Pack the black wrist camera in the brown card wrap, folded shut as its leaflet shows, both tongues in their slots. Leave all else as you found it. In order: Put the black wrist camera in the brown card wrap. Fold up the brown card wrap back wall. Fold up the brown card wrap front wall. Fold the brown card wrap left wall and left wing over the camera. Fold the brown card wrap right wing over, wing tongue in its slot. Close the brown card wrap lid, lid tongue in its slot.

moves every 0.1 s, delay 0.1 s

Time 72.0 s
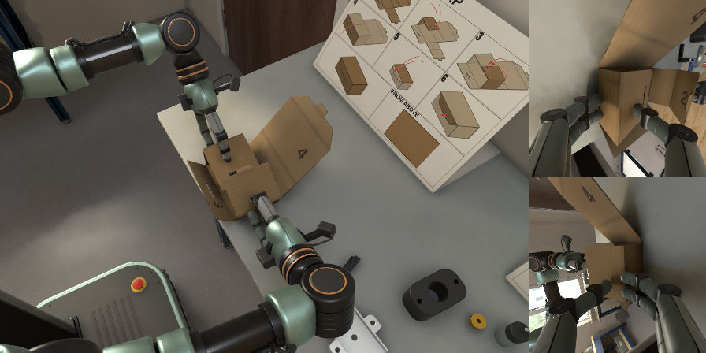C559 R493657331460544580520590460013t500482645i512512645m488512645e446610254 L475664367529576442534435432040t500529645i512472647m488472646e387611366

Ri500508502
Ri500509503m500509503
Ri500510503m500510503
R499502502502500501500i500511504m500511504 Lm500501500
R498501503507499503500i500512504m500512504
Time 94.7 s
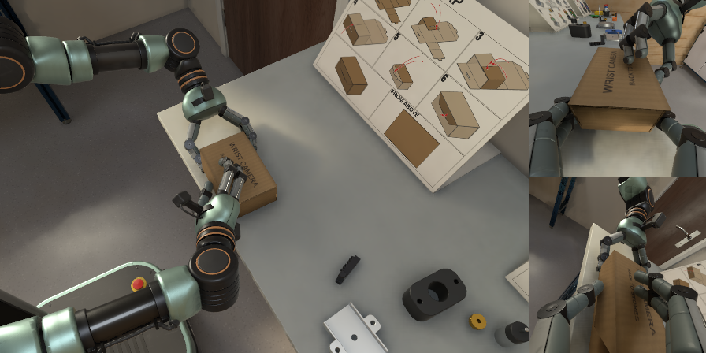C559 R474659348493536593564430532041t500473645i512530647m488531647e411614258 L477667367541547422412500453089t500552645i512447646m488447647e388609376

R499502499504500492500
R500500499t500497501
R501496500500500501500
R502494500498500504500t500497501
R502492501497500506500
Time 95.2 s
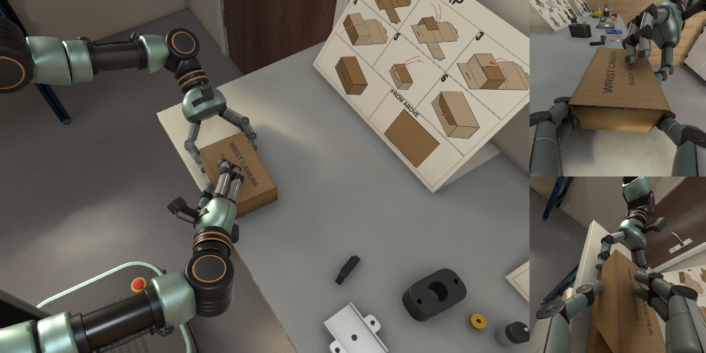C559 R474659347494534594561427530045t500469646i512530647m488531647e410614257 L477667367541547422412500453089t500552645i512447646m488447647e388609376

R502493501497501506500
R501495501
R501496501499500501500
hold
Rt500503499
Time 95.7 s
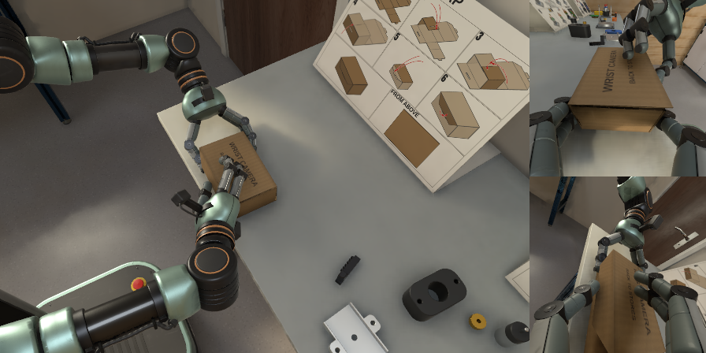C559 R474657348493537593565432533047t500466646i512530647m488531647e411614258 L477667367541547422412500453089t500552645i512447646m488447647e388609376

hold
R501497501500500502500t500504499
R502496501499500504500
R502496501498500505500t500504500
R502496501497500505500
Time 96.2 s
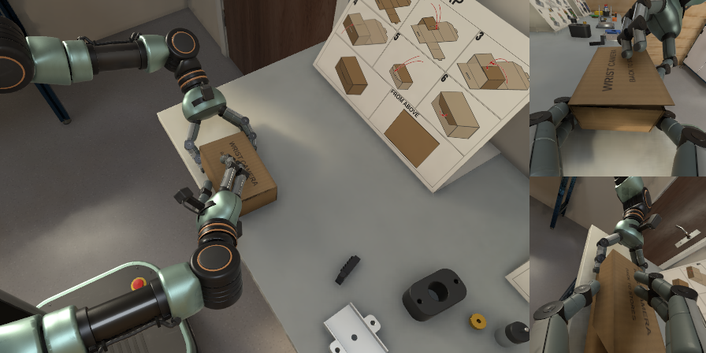C559 R475657348491538592569436534046t500467645i512530647m488531647e412614258 L477667367541547422412500453089t500552645i512447646m488447647e388609377

R502496502497500505500t500504500
R502496502498500505500t500504499
Rt500504499
Rt500504499
hold
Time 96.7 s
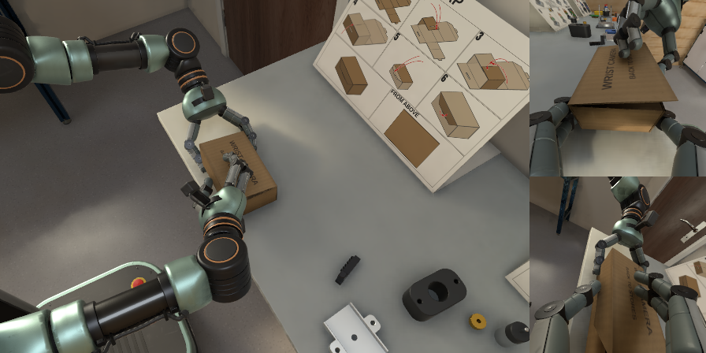C559 R475656348488541590573442536045t500469645i512530647m488531647e414614259 L477667367541547422412500453089t500552645i512447646m488447647e388609377

hold
R501500500500500500500
R501502500500500501500
R501502500500500500500
R500502500501500498500
R500502500502500497500t500503500
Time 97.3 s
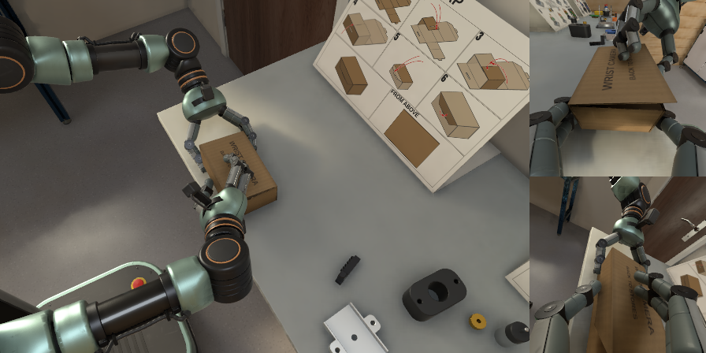C559 R476657348487541590573442536045t500469645i512530647m488531647e414614259 L477667367541547422412500453089t500552645i512447646m488447647e388609376

R499502500502501497500
R499502500501501497500
R499502500501500497500
R499502500
R500502500501500499500
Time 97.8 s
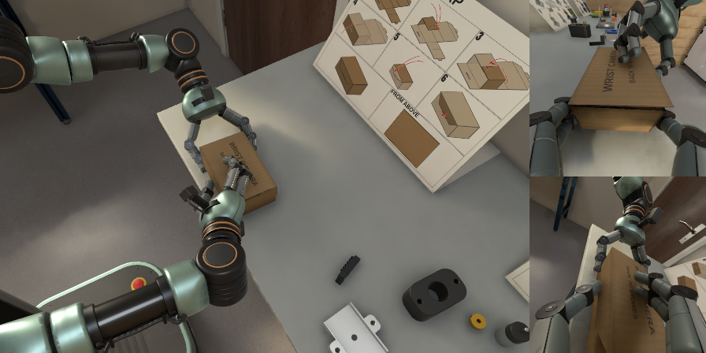C559 R475659348490539591570438535044t500469646i512530647m488531647e414614259 L477667367541547422412500453089t500552645i512447646m488447647e388609377

R500501500
Rt500502500
hold
hold
hold
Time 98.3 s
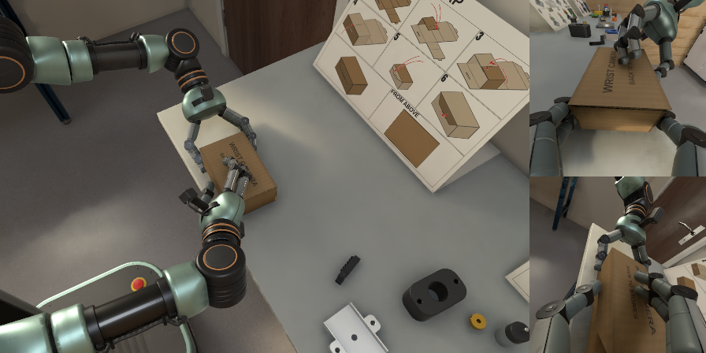C559 R475659348490539592570437534045t500469646i512530647m488531647e414614259 L477667367541547422412500453089t500552645i512447646m488447647e388609377

Rm500498500
Rt500502499
R500500500
R501500500500500499500
R503501501
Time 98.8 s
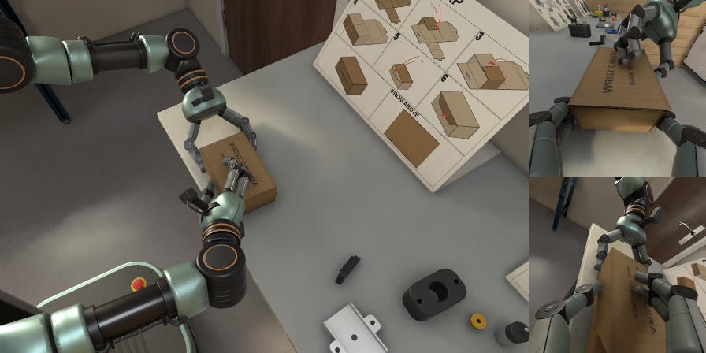C559 R475659348490539592570437534045t500468645i512530647m488531647e414614259 L477667367541547422411500453089t500552645i512447646m488447647e388609377

R504501502t500502500
R504500502
R504500502500500499500
R503500501m500498499
hold
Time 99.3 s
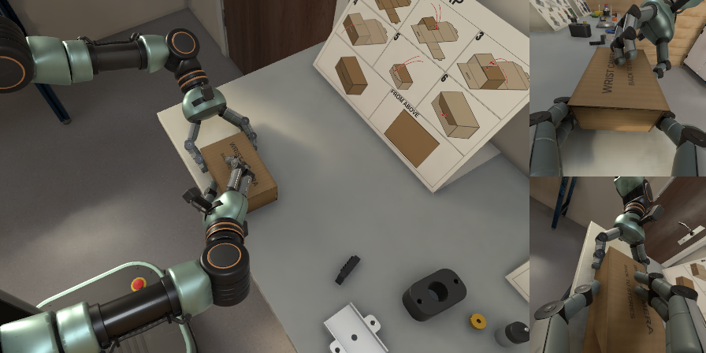C559 R477660349490539592568436534046t500467646i512530647m488531647e415614260 L477667367541547422412500453089t500551645i512446646m488446647e388609377

Rt500504499
hold
Rm500497500
R500497499t500497500i500507500m500504500
R497491494t500495500i500508500m500506500
R496484486t500494500m500508500 Lt500492500i500506500m500511501
R498477477m500505500 Lt500498500i500501500m500502500
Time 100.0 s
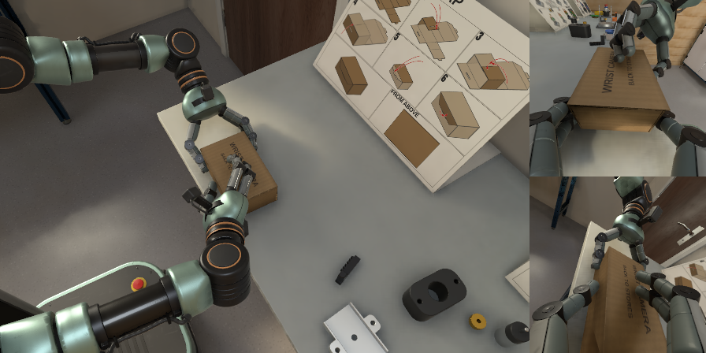C559 R477657347491539592568436534054t500464645i512536647m488535646e413614257 L477667367541547422411500454089t500552645i512446646m488446647e388609376

R504473472 Lt500501500i500499500m500499500
R510473468501500500500 Lt500502500i500497500m500497500
R514475466 L499498502t500503500i500496500m500496500
R516477465 L495494508t500506500i500494500m500494500
R515479468 L491490515t500515500i500487500m500486500
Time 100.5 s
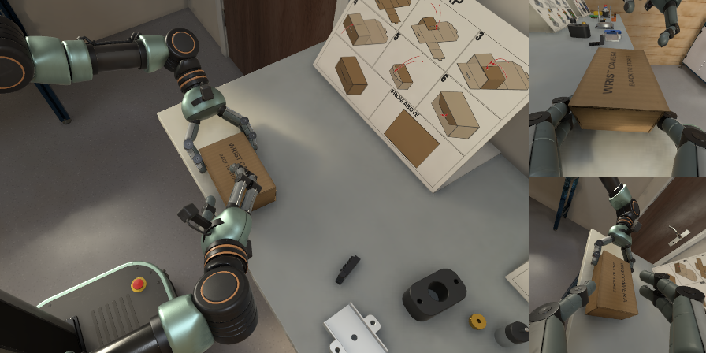C559 R481644331491539592568436534060t500461645i512538647m488538646e418613237 L476666367541547422411500454096t500555645i512443646m488443647e387609377

R512483473 L488485520t500515500
R509487480 L487480524t500510500i500491500
R504493491 L487475523t500505500i500497500m500498499
R500497498 L489472521
L489471519t500501500
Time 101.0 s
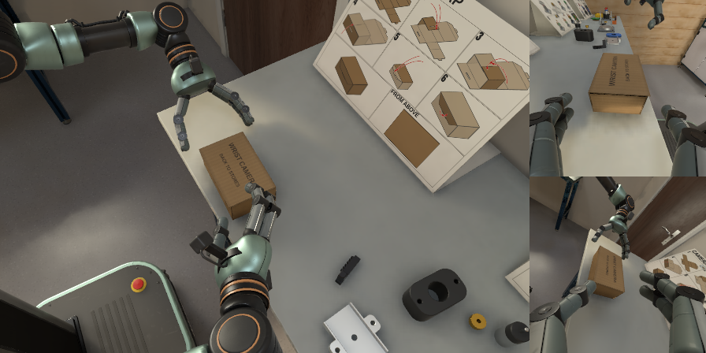C559 R486637320491538592569436534060t500461645i512538647m488538646e423609226 L470656379541547422411500454125t500571645i512429646m488430647e380609385

L490472517
L492477514
L494483510
L497491505
L499497501
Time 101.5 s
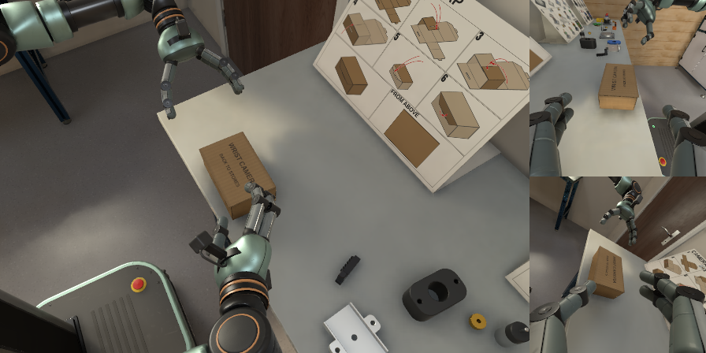C559 R486637320491538592568435534060t500461645i512538647m488538646e423609226 L466645387541547422411500454125t500572645i512429646m488430646e375608390

hold
L499499499
hold
hold
hold
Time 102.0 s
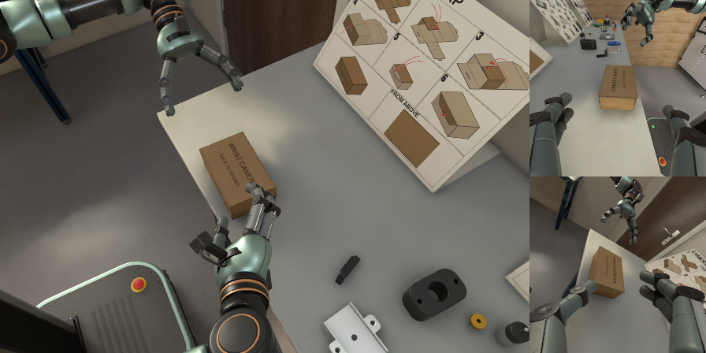C559 R486637320491538592569435534060t500461645i512538647m488538646e423609226 L466644387541547422411500454125t500572645i512429646m488430646e375608390

hold
hold
hold
hold
hold
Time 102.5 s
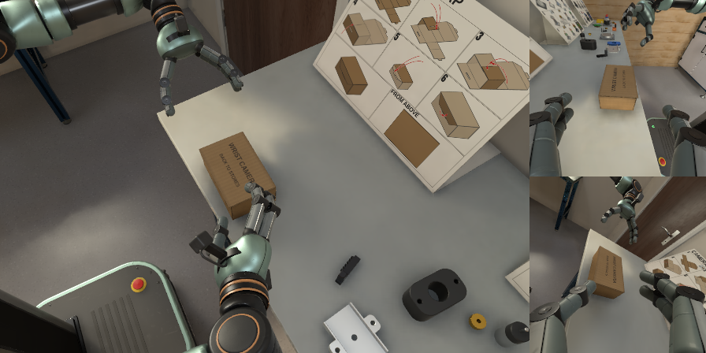C559 R486637320491538592569435534060t500461645i512538647m488538646e423609226 L466644387541547422411500454125t500572645i512429646m488430646e375608390

done
